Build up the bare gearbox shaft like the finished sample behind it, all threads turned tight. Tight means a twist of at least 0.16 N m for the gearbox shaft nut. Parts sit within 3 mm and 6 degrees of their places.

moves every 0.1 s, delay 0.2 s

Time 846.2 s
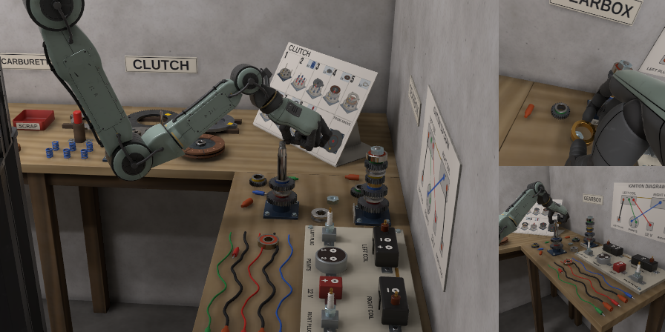C525 R536687678516593533594496466018t522530629i523581631m508553578r486550570e427679639

R472475470499498501500
R472486476
R478499485500500500500
R487505492500501501500
R495504497
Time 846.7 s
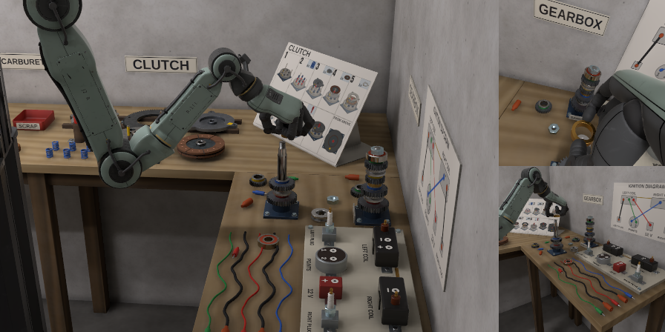C525 R522676664515593533595496469018t522530629i523581631m508553578r486550570e420681634

hold
hold
hold
R499505501
R499510501
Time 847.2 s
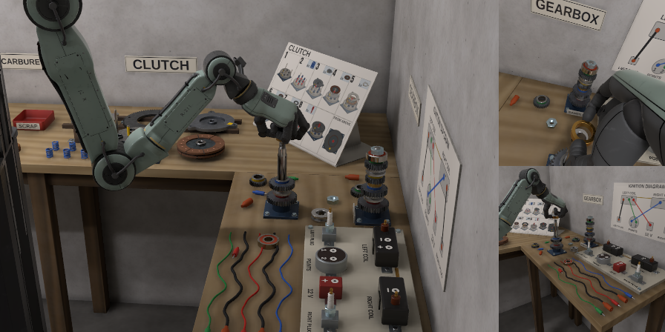C525 R521677663514593533595497468018t522530629i523581631m508553578r486550570e419681634

R500513501
R500513500
R500513500
R500513500
R500515500
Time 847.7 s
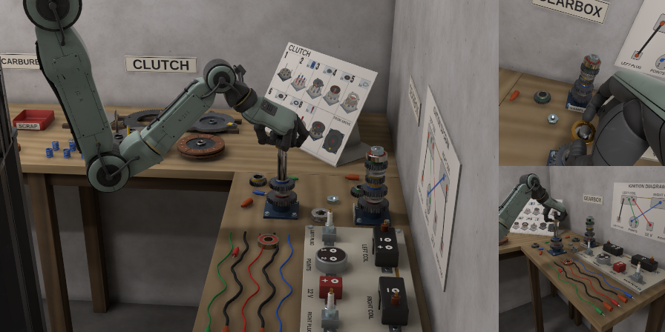C525 R521684663514593533595497468018t522530629i523581631m508553578r486550570e415682633

R500518500
R500526500
R500533499
R500531500
R500524500
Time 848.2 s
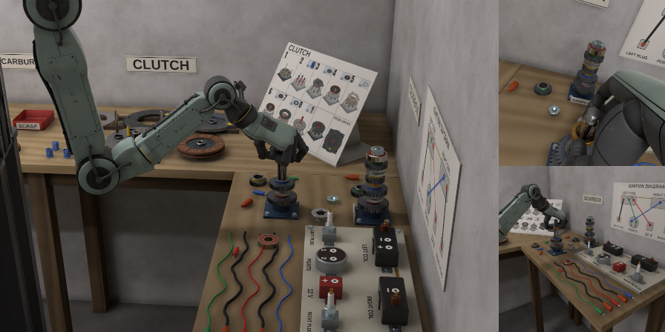C525 R521697663514593533595497468018t522530629i523581631m508553578r486550570e408683631

R500516500500500499500
R500510500t500502499r500501500
R500505500t500501500i500499500
Rt500499500i500501500r500499500
R500502500r500499500
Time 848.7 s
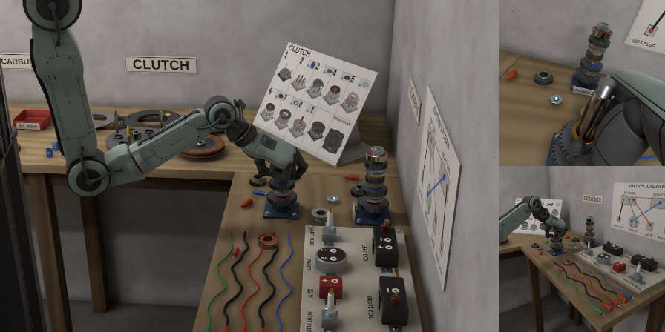C525 R521705663515593533595496468018t523530629i523581631m508553578r486551570e404684630

Rt500499500i500501500
Rt500498500i500501500
Rt500496500i500503500
Rt499494500i499505500m500499503r500500503
Rt499497500m500499507r500499506
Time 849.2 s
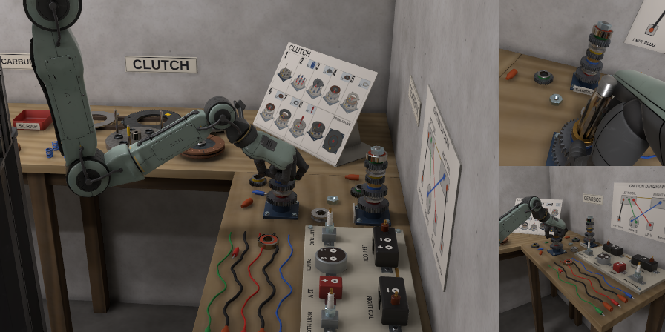C525 R521706663514593533595496468022t523527629i523584631m508553578r486550570e404684630

Rm500500507r500499507
Rt500501500m500500503r500499506
Ri500500499m500500504r500500504
Rm500500505
Rm500500505
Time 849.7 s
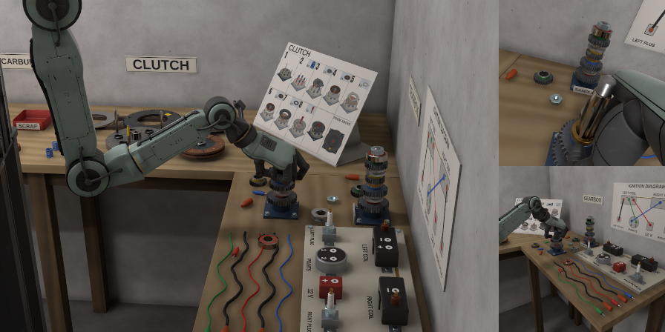C525 R521705663515593533595496468026t522525629i522588631m508552585r487548578e404684630

Rm500501506
R500499500
R499492498
R497484495
R497481494m500500498
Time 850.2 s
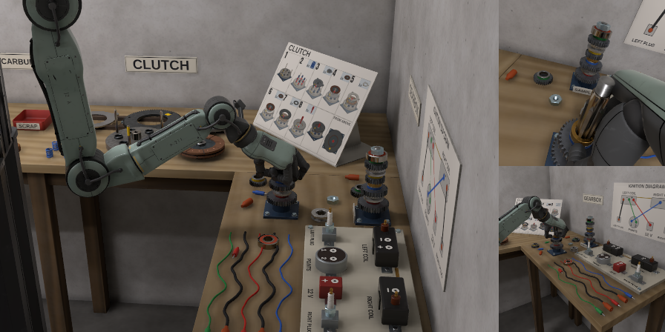C525 R521704662515593533595496468026t522525629i522588630m508553593r486549579e404684630

R497483494m500500497
R498490496
hold
hold
Ri500500501
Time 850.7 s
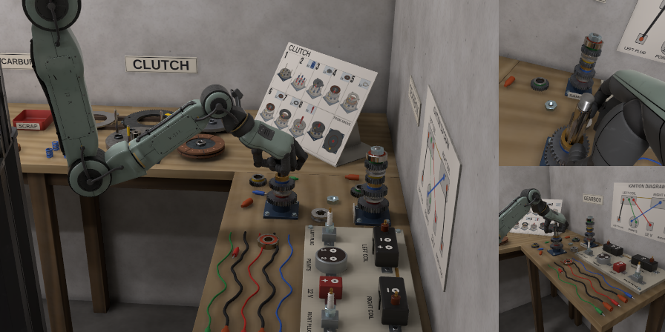C525 R520697660515593533595496468026t522525629i522588630m508553590r486549579e406684630

Rt501498505i499504507
Rt501489515i498515516
Rt500475519i497528517
Rt500468513i499530509
Rt498476504
Rt497489499
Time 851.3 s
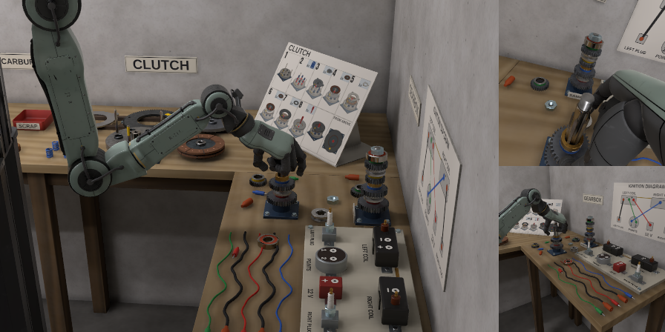C525 R520697660515593533595496468067t522500649i519618650m508553590r486549579e406684630

Rt497495499
hold
R500498499
R499489498
R498478497t500506501i500498500
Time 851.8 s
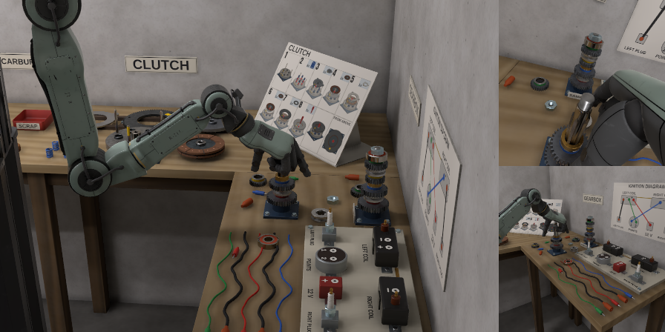C525 R520697660514593533595496468083t519487647i520625649m508553590r486549579e406684630

R496468501t501509501i500495501
R495462508500499500500t500511501i500493501
R494468515t500511500i500494500
R494479519t500511500i500495499
R494488522500499501500t500511500
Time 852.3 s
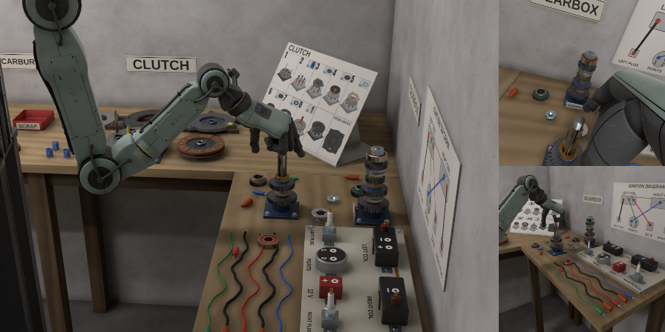C525 R517681663515593533595496469063t519500649i520611652m508553590r486549579e413683632

R493493524t500510500
R492498525t500504500i500497499
R492502525t500503500i500493499
R492506524500500501500t500503500i500490500
R492510522500501501500i500496500
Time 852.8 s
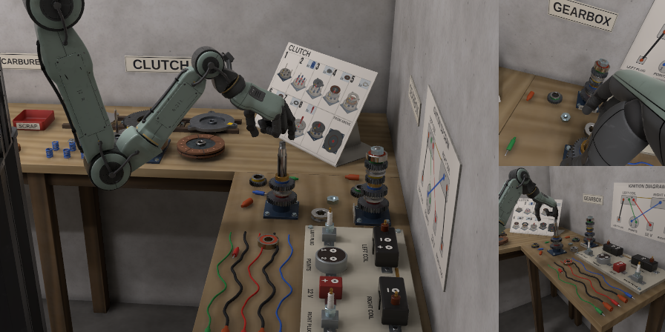C525 R513678676514593533595497469048t520512649i520605650m508553590r486549579e415682636

R492514520i500496500
R492516518t500501500m500500499
R492519514500501500500t500505500i500494500m500500496r500500497
R493522511t500501500i500498500m500499500r500500501
R494524508500501501500r500500501
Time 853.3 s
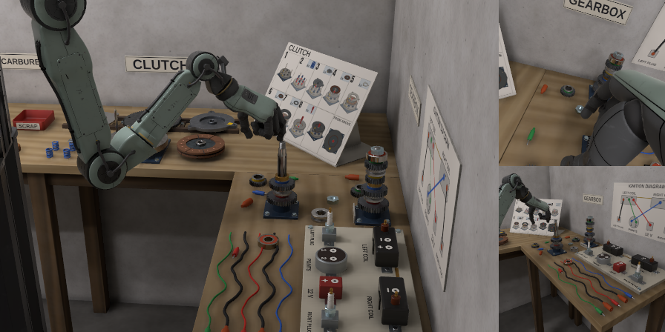C525 R509686686514594532595497468041t520515649i520597650m508553588r486549579e410683637

R494524506m500500502
R495525506
R495525507
R496523509500501500500
R496523511
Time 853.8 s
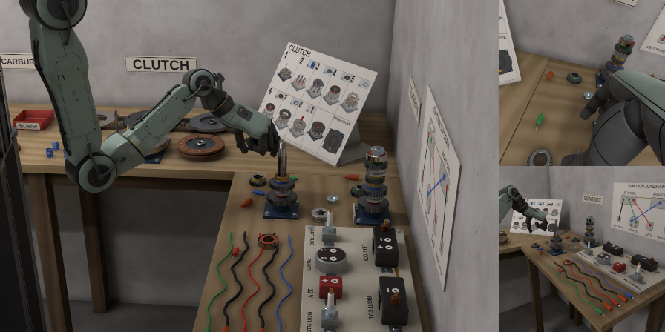C525 R506699691513594532594498467040t520515649i520597650m508553590r486549579e404684633

R497524514
R498525517500499500500
R500524515
R501520511
R500511506
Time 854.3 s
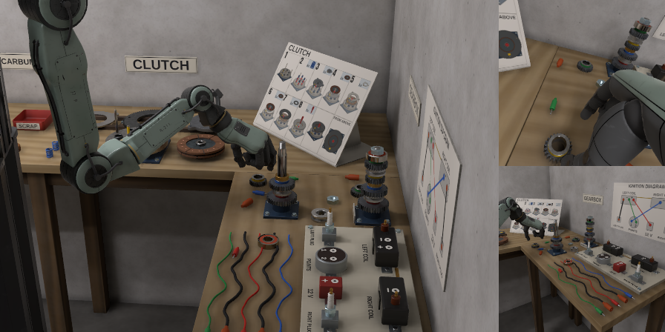C525 R504713698513594531594498467040t520515649i520597650m508553590r486549579e403684633

hold
hold
R500500499
R501502500t500502500i500498500
R502509503t500504500i500497500
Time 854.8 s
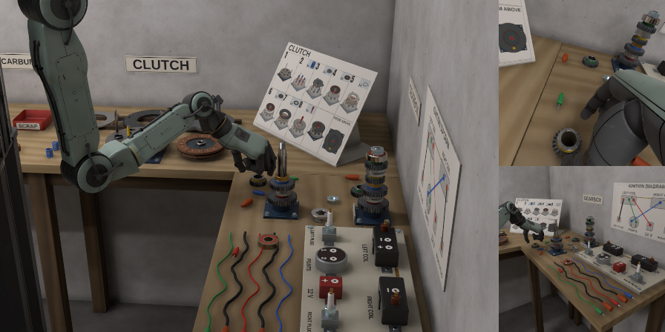C525 R504716700513594532594498467040t520515649i520597650m508553590r486549579e403684634

R503515505t500510499i500491499m500500497r500500498
R502518506t500502500i500498500m499500500r500500501
R502517506t500498500i500502500m500500501r500500501
R501510504
R500503501
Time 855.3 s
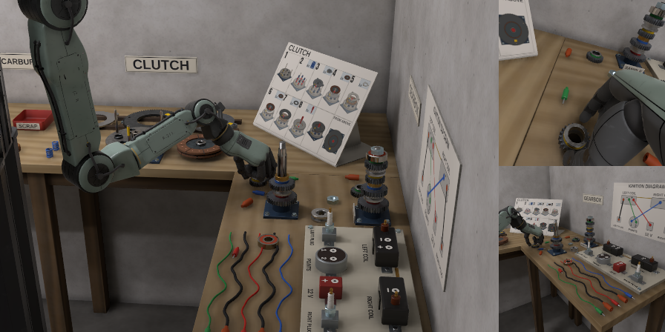C525 R506724702513594531594498467033t520520649i520592650m508552589r486549580e404684634

Rt500498500
Rt500501500i500499500
Rt500505500i500495500
Rt500508500i500492500
R500502500500500500500t500511500i500490500
Rt500502500i500498500
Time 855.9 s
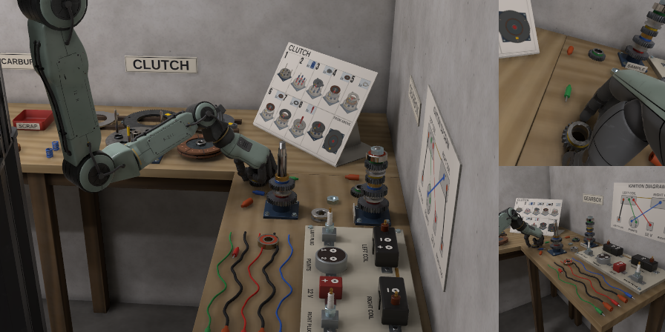C525 R506724703513594532594498467030t520522649i520590650m508553590r486549580e404684635

Rt500510498i501490498m500500497r500500497
Rt501520495i503480495m500499496r500500496
Rt502527493i504475493
Rm500500496r500500497
Rt501527493i503474493m500500496r500500497
Rm500500496r500500497
